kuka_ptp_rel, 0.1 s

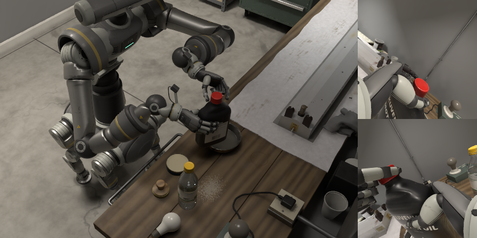R joints 55 33 -30 124 20 -58 107, 677 -67 183, 45 83 -32, 88 -47 2, 51, tips 8 6 104, 16 69 105, 2 70 106, -11 70 102, -23 70 92. L joints 102 23 -74 118 12 -90 153, 680 -55 276, 66 -68 -31, -72 -70 0, 34, tips 12 -7 104, 13 -72 105, 5 -36 62, -8 -34 55, -18 -33 50. Torso joints 176. Camera 1106 -824 1106, -41 54 -73, 79 61 1

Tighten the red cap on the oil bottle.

R: GRIP(36.6)
L: GRIP(34.8)
